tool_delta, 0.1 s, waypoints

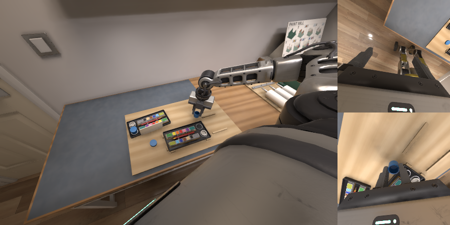R 155 472 393, 0 100 0, 92 0 -38, 28. L -394 213 -31, 0 100 0, 83 0 56, 110. Base. Head -34 50. Camera 534, 0 77 64, 100 0 0

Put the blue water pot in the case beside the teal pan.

R495503493500500515472 B500500500 E504499
